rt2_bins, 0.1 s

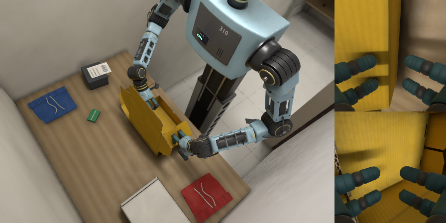R 284 -87 80, 1 59 -80, 1 80 59, 22, tips 19 -19 109, 19 19 109, -19 19 109, -19 -20 109. L 285 137 84, 0 -50 -87, 1 87 -50, 32, tips 19 24 109, 19 -24 109, -19 -24 109, -19 25 110. Base. Camera 693 360 1129, -39 -33 -86, -78 62 12

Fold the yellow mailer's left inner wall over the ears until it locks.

0 128 128 128 128 128 128 201 128 128 128 128 128 128 128 128 128 128 128 128 128 119 125 128 128 128 180 128 128 128 128 128 128 128 128 128 128 128 128 128 128 128
